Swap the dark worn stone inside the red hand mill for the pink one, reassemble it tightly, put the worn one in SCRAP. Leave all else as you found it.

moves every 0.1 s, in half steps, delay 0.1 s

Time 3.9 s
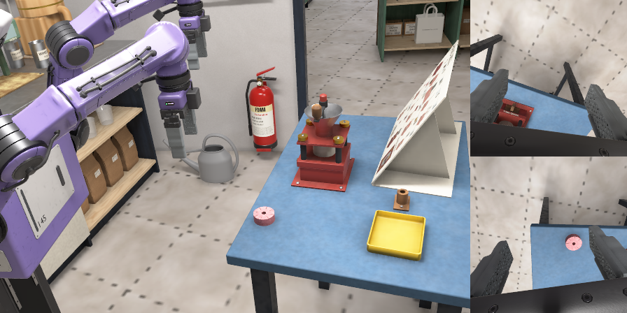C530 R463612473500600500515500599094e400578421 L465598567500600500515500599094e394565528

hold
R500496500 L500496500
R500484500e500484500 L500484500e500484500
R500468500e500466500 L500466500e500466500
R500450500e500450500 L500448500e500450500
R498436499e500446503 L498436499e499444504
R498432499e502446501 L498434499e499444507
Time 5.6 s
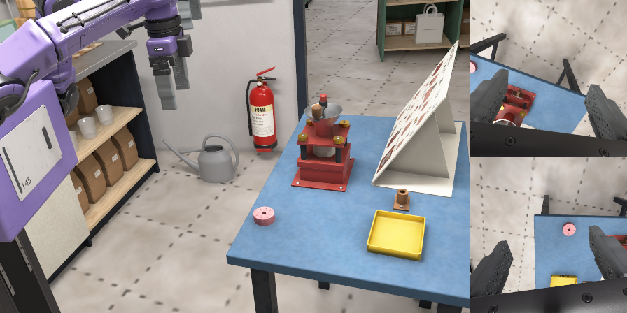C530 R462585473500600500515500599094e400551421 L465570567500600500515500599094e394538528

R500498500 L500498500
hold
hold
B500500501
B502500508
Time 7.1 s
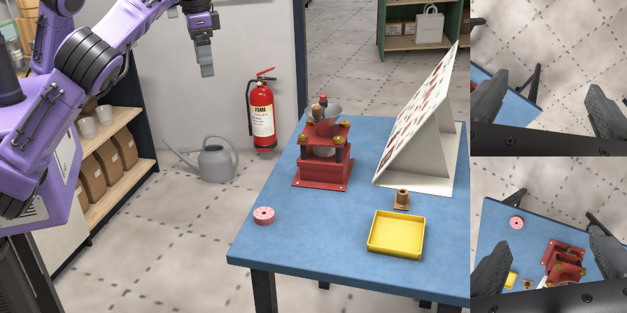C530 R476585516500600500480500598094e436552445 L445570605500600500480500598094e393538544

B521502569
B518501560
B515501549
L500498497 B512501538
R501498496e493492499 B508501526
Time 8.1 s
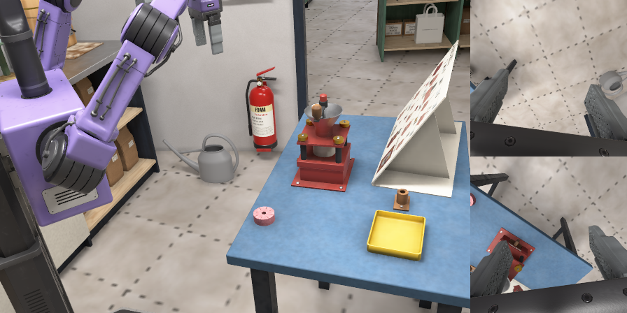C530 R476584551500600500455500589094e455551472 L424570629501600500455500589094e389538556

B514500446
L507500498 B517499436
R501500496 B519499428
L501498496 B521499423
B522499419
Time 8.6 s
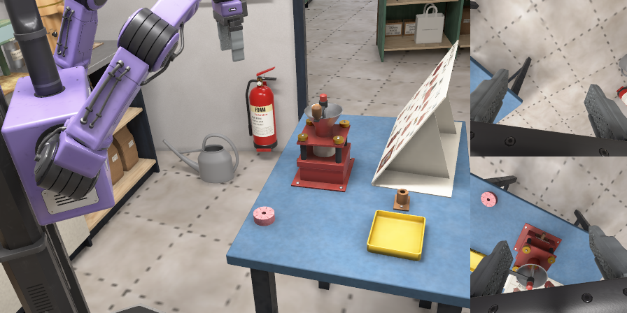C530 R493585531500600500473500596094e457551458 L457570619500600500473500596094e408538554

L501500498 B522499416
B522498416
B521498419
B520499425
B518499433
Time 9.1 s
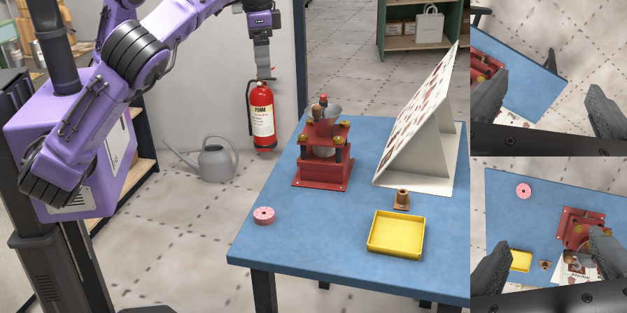C530 R509585498500600500501500600094e454551438 L499570592500600500501500600094e434538544

B516499441
B513499451
B509499464
L496498502 B506500478
R496498505 L495498506 B503500491
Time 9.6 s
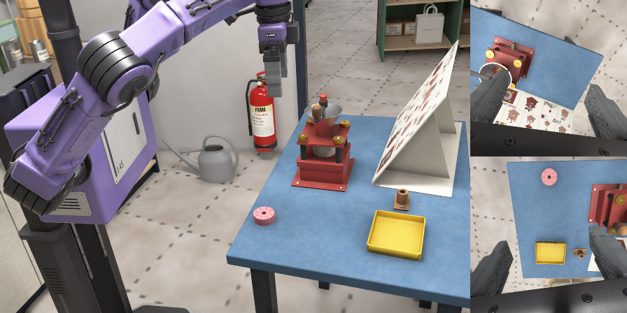C530 R514585475500600500520500598094e448551425 L522570569500600500519500598094e449538533

R498498506
hold
hold
hold
hold
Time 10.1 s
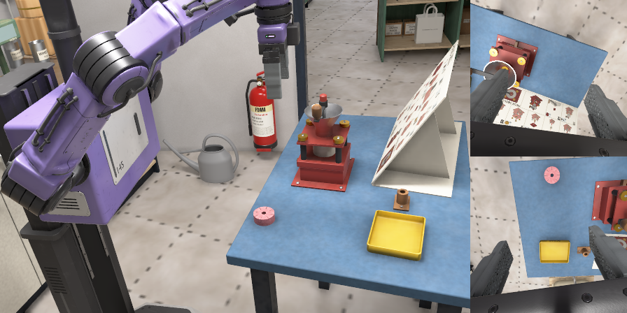C530 R514585472500600500522500597094e448551425 L524570566500600500522500598094e451538532

R501506508498498493460 L500500500500500500460
R500512521496496486460 L499500502500500500460
R501520538495494475460 L499500502500500500460
R502526549494492468460 L500500500500500500481
R503532558494490461461
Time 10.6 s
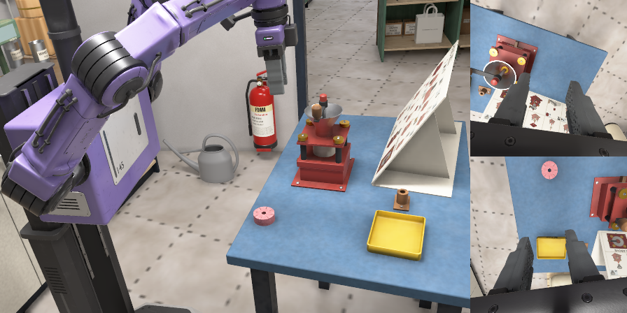C530 R515586475507600498521500598039e447550424 L524570566500600500522500598046e451538532

R504534562494490458500
R507534562494490458500
R507534562494490458500
R510534562496490456500
R510534562496490456500
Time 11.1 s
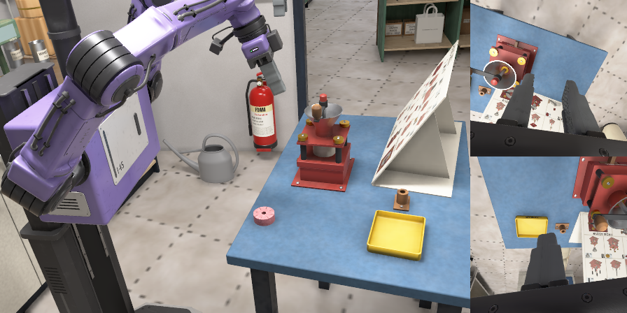C530 R516594488537593495513500599000e446549423 L524570566500600500522500598036e451538532

R513532561497490458500
R514532563497490458500 L500500497
R517532563497490458500 L504504490500492500500
R518534561498490456500 L509510481500484500500
R524532561498490456500 L516518469500472500500
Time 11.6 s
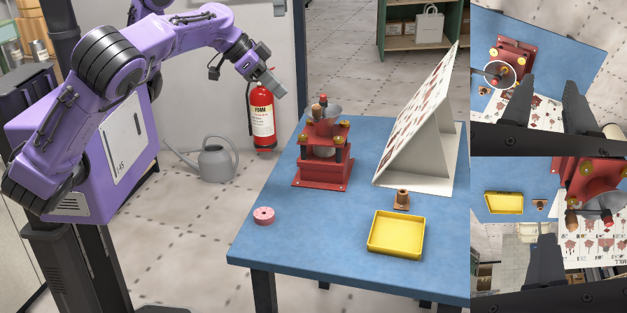C530 R519601501565576496506500600000e447549429 L524570565500600500521500598036e451538532

R529532558500490457500 L521524460500462500500
R535532554500488457500 L527528454500456500500e509510484
R541532547500488457500 L526530451500454500500e508508488
R548528536501490459500 L528530450500452500500e505504497
R552522529502492462500 L528532450500452500500e505504497
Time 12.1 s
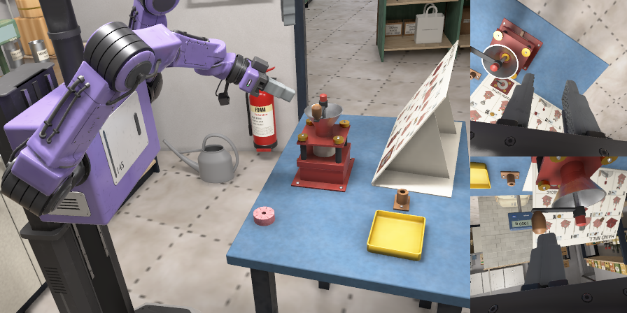C530 R526608514586552501498500600000e448551440 L529575557500600500494500600036e452540528

R551518518502494473500e522530527 L528532450500454500500e507502501
R546514508502496483500e530534508 L526534451500454500500e508504497
R533508499e525528495 L526534451500454500500e510504501
L526534451500452500500e509502505
L525534450500452500500e509502511
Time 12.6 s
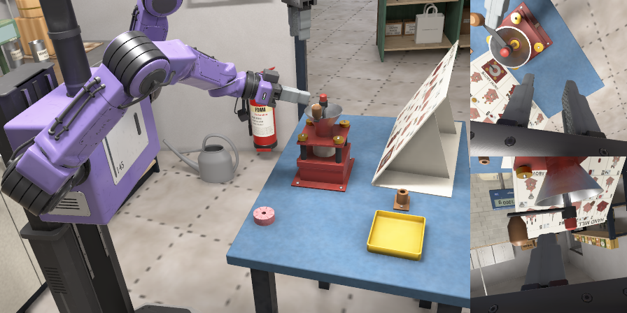C530 R535612518594535506494500600000e453557446 L535583546500600500459499591036e454541528

L524534454498452499500e511500512
R499500502 L524536454498454499500e514502512
L525538456498454499500e516506506
L524542454500454500500e517508504
L523544459500454500500e520512499
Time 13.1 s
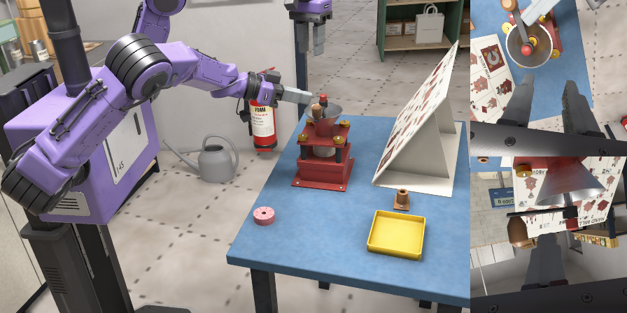C530 R536612518594534506494500600000e454557445 L540590536500600500430500571036e457541530

L520546462500454500500e518510500
L519548466500454500500e517510504
L514544475500460500500e513504509
L507538485500468500500e507504504
L502524494500480500500e501502498
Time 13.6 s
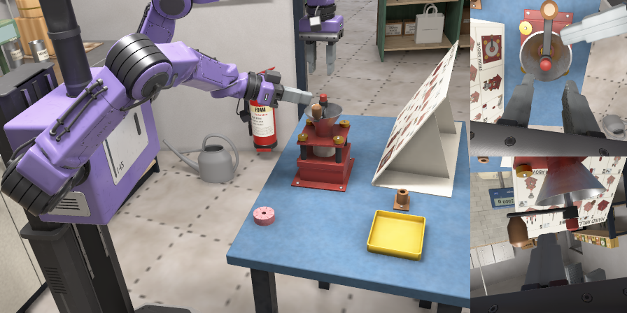C530 R536612518594534506494500600000e454557445 L545601528499600500410499543036e461544531

L500512497e500502497
hold
hold
hold
R514506502 L500514497
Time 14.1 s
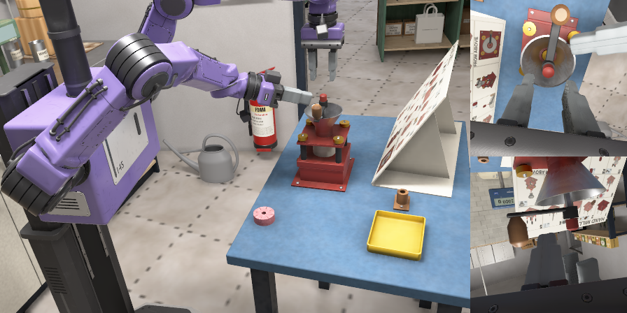C530 R536612518594534506494500600000e454557445 L545604527499600500406499535036e462544530

R527514502 L497530495e499500502
R540524503 L498552493e500500506
R540528503 L498564496e503502505
R527526502 L500562497
R513524501 L500550500
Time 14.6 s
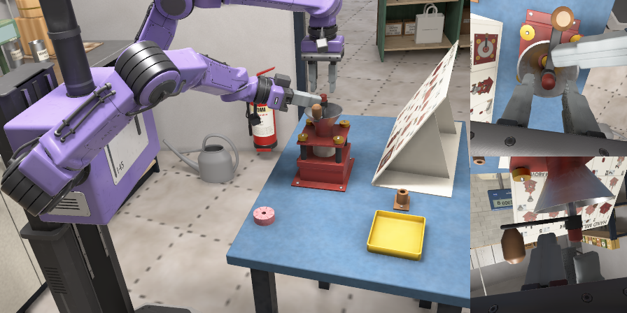C530 R542616518594534505494500600000e456561447 L545613526499600500406499535036e462544531

R501520498 L498528499
R498516499e511514496 L498512499
R497514500e510514495
R500512500
hold
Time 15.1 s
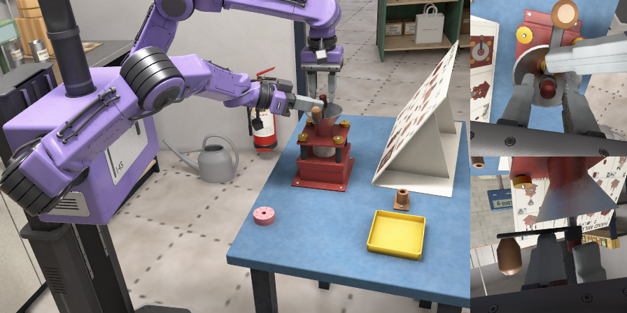C530 R543619518594533506494500600000e458564447 L545618526499600500406499535036e464545530

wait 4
L504502501
hold
hold
hold
L503502500500500500464
hold
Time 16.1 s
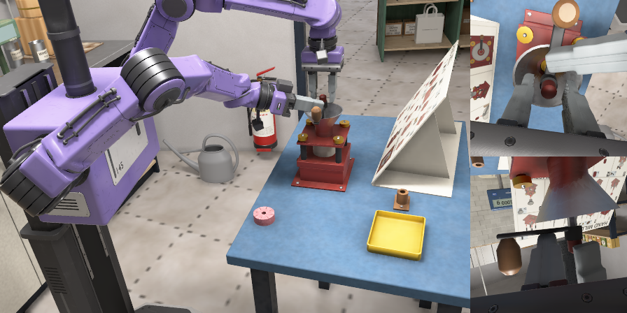C530 R543619518594533506494500600000e458565447 L545618526499600500406499535036e464545530

hold
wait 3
L503494500
L503484500
L503476500
L502468501
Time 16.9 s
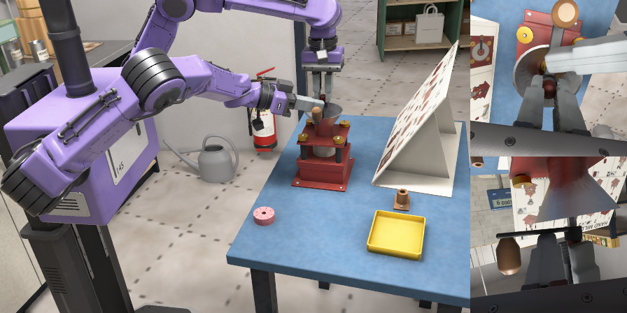C530 R543619518594533506494500600000e458565447 L545617526499600500406499535017e464545530

L502474501
L502478501
L504486501500500500500
hold
hold
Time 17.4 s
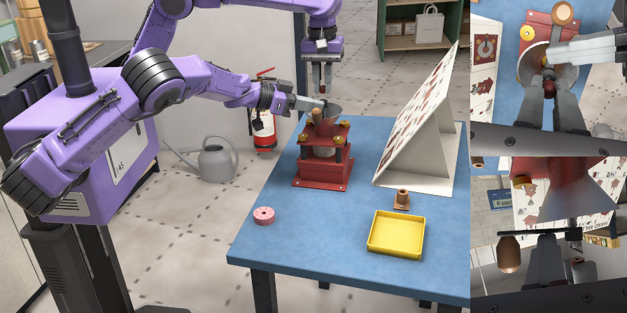C530 R543619518594533506494500600000e458565447 L545611526500600500406500535017e463544531

L502502501
hold
L503500503500502500500
R500502503 L504494511500506500500
R499494502 L505490525500514500500
R486484501 L506502551500524500500
R469472499 L509520574500534500500
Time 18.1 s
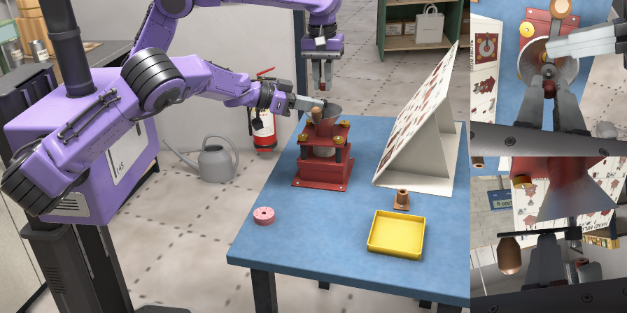C530 R543619518594534506494500600000e458565447 L546610529500600500408500540017e463544533

R452462498499500502500 L510540589500542500500
R441458494500502506500 L509552593500546500500
R432454478498504517500 L511560591500546500500
R422450459499508528500 L510564589500546500500
R415448436498510538500 L510568586500546500500
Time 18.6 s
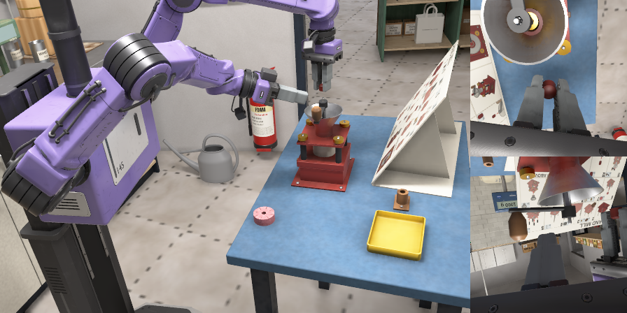C530 R532610516592539504495500600000e453557443 L548620548499600500425500567017e466544543

R411448422499510541500 L510570586501548498500
R412450412499510544500 L509572584501548498500
R416452408500510545500 L510576583501546498500
R418454405500510545500 L508578582501546498500
R420456403502510544500 L510580580501546498500
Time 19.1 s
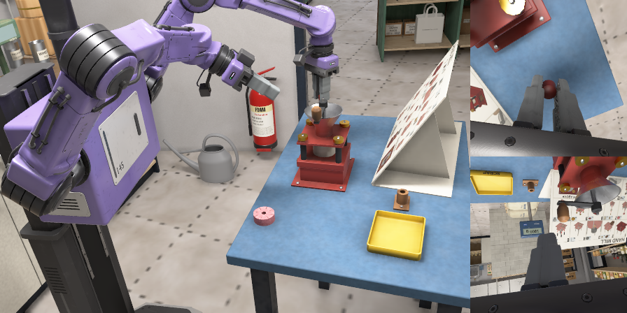C530 R513599499576565498502500600000e444547425 L550636566500600500453500588017e473548555

R419458401502510544500 L508580576500546500500
R419460398503512545500 L508582573500546500500
R421460396503512545500 L507586568501546498500
R421462396503512545500 L509590563501546498500
R422464395503510545500 L506590551501544498500
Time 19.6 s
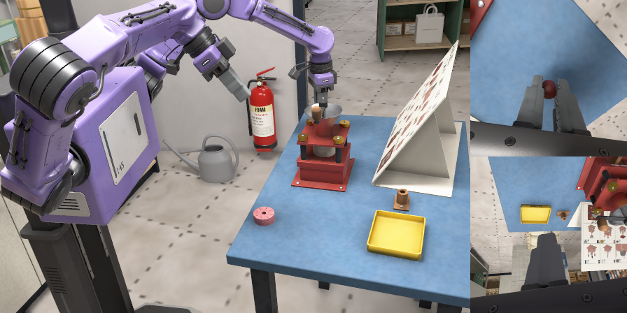C530 R496590477551586495510499599000e434546405 L552654582500600500486500599017e480557567

R422466395505510546500 L506586539501540498500
R422468392506510545500 L503574521501528498500
R423470390506512545500 L501560508500516500500
R425478392507510543500 L500542500
R429486399506510542500 L500528500
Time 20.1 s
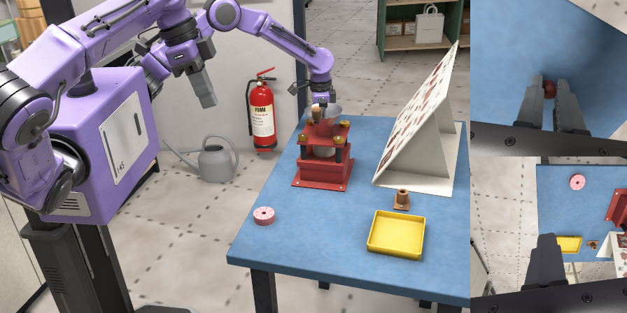C530 R479583455521598497517500598000e422548391 L553671589500600501510499600017e485567574

R442504420507508535500
R461516445503506527500 L500506500
R480516472
R494508489499502507500 L500504500
R498502499
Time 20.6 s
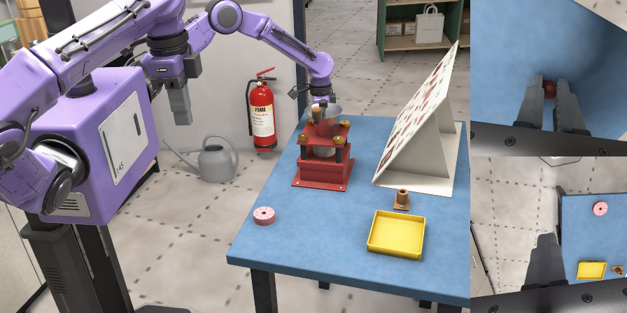C530 R469584441501600500522500598000e414553382 L553673589500600501510499600017e486569574

hold
L501504498
L500500500
hold
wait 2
L500500500500500500519
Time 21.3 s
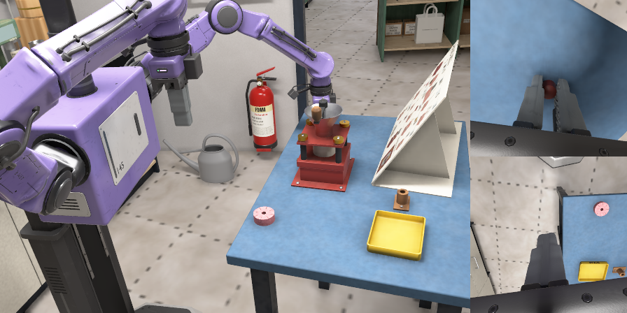C530 R469585441500600500522500597000e414553382 L553673589500600501510500600017e486569574

hold
hold
hold
L500500500
R498500499
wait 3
R500500500
hold
L497498500
hold
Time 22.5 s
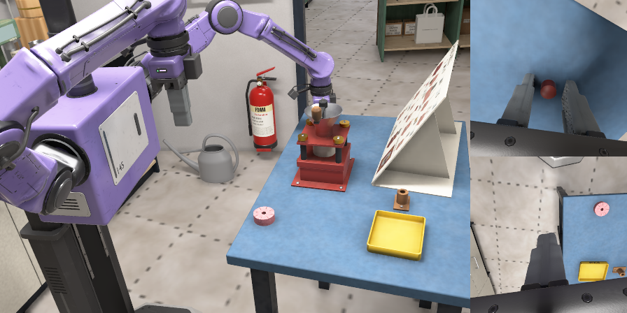C530 R469585441500600500522500597000e414553382 L553673589500600501510500600036e486569574

hold
hold
R500500500500500500540 L500480500
R500500500500500500540 L500462500
R500500500500500500540 L500448497501504498500
R498500499500500500535 L498446496500510500500
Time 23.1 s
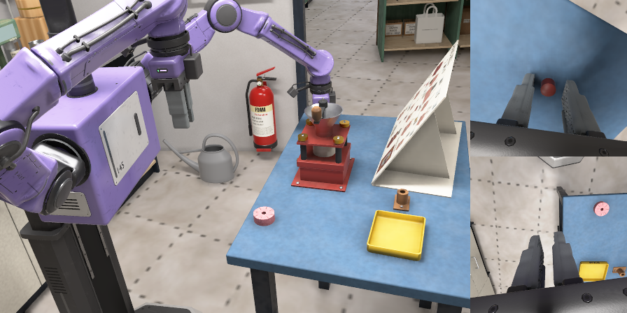C530 R469585441500600500522500597031e414553382 L553670589500600500510500600036e485567574

L499442489500522500500
L497438482499534502500
L495436472502542501500
L495434464502544501500
L494436458502546501500
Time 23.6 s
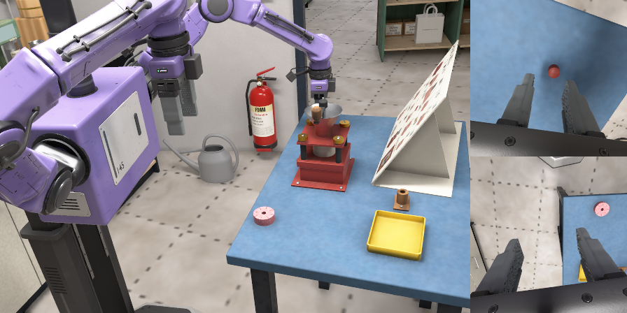C530 R469585441500600500522500597066e414553382 L552657586500600501527499596036e480560574

L494438452500546503500
L494440449500546503500
L492442448500546503500
L494444447500546503500
L492446445502546501500
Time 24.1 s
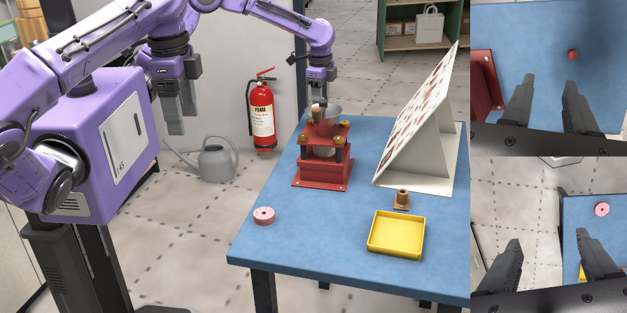C530 R469585441500600500522500597066e414553382 L551644576499600502558499581036e475554573

L493446444502546501500
L492448442502546501500
L493448441499546502500
L493452441500546503500
L493452441502546501500
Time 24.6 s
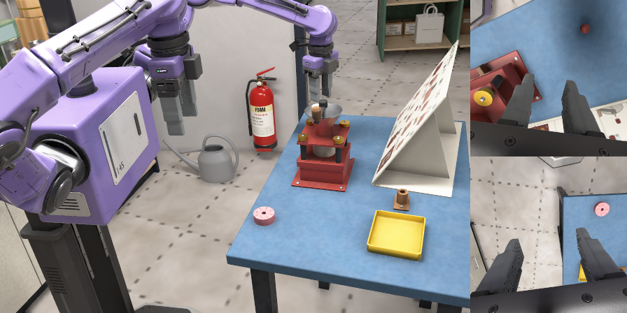C530 R469585441500600500522500597066e414553382 L549632564499600503583499556036e471549570

L492452440502546501500
L493454438500546500500
L491454437500546500500
L491456437502546501500
L493458435502546501500
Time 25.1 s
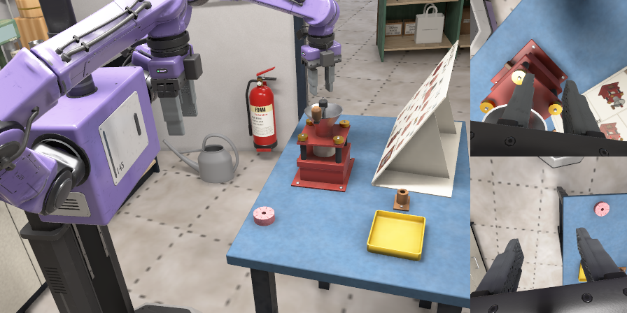C530 R469585441500600500522500597066e414553382 L548622550500600504597499524036e469547568

L494460434502546501500
L493462432500546500500
L493466432500546500500
L491472431500546500500
L493486438502542501500
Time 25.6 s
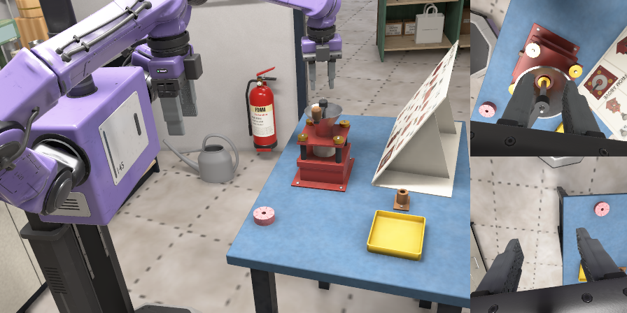C530 R469585441500600500522500597066e414553382 L546613536501600505599500489036e468545564

L495502448501536498500
L496524468501524498500
L499542486500514500500
L500554500
L502556504
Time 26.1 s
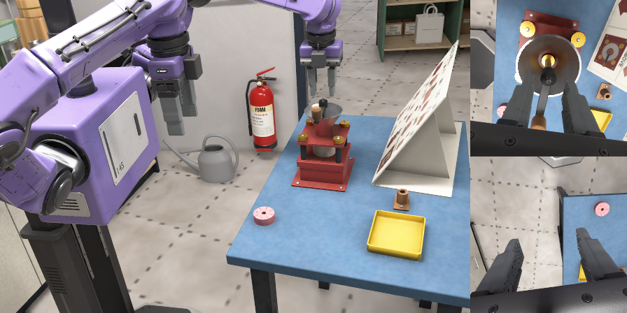C530 R469585440500600500522500597066e414553382 L545614526502600506594500465036e470546561

L500540503
hold
hold
hold
hold
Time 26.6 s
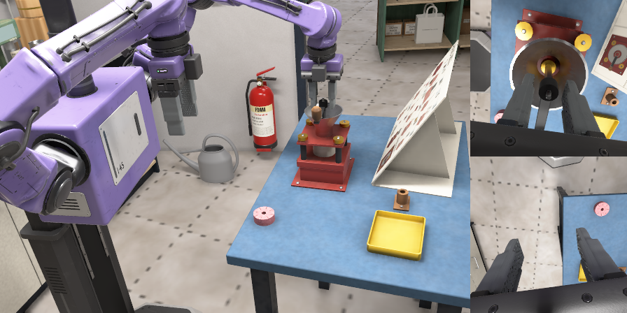C530 R469585441500600500522500597066e414553382 L545622526502600506594500465036e472547561

L500500500500500500464
hold
hold
hold
hold
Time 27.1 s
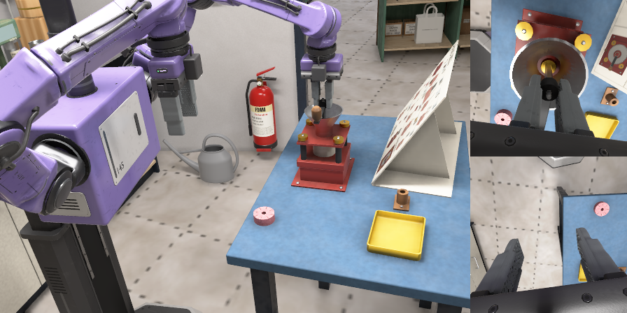C530 R469585441500600500522500597066e414553382 L545622526502600506594500465021e471547561

hold
L502486501497500500500
L503470503496500502500
L502450504492500503500
L501440508490500505500
L500444524492500503500
L502460544
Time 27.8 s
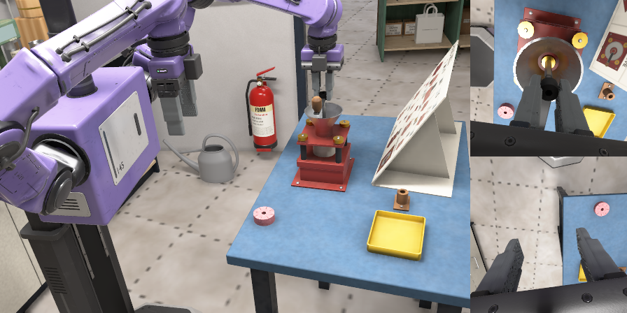C530 R469585441500600500522500597066e414553382 L545615527501600502594500465021e471547563

L502488576
L503516603e489510567
L503538622
L503550625
L501560623
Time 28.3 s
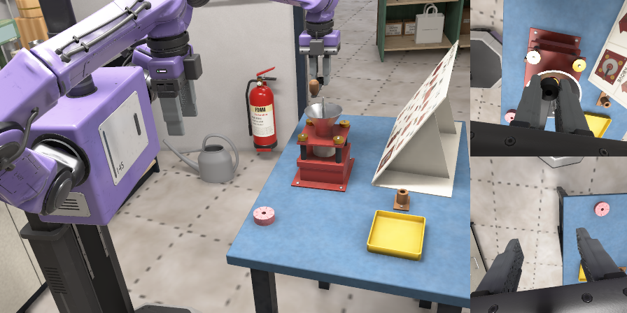C530 R469585440500600500522500597066e414553382 L546613543500600500594500465021e468548574

L501564618
L499570613
L499574611
L500578609
L502582608
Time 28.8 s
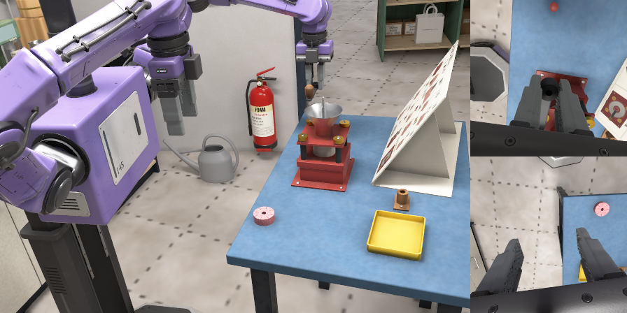C530 R469585441500600500522500597066e414553382 L546627569500600500593500465021e466554588

L501588602
L501594596e505554546
L500600588
L500606579
L500612567
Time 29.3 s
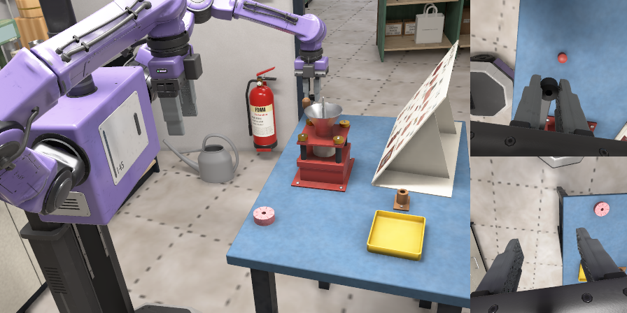C530 R469585441500600500522500597066e414553382 L546647591499600500593501465021e467565599

L500612548
L500596527
L501572511
L500548503
L500530500
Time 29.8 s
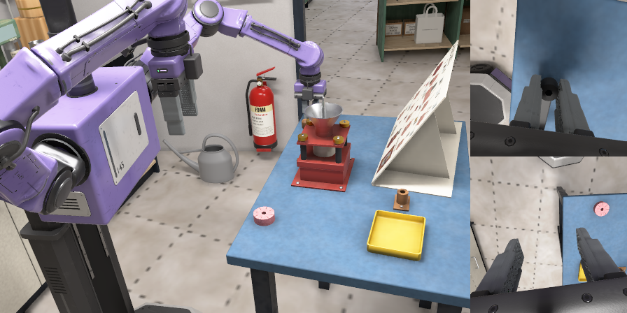C530 R469585441500600500522500597066e414553382 L546669601499600500593501464021e472576601

L500516500
hold
hold
hold
L501502498500500500515
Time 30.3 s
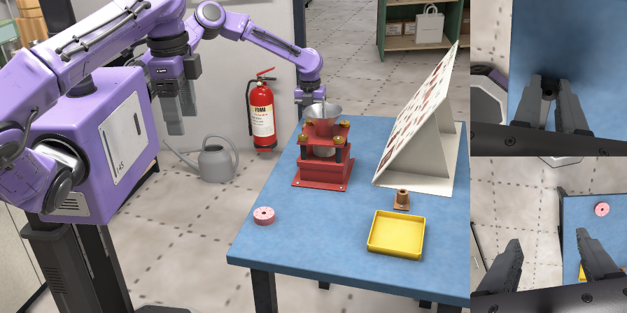C530 R469585441500600500522500597066e414553382 L546673602500600500594500465021e473578601

hold
hold
hold
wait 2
L500476500500500500496
L500452500
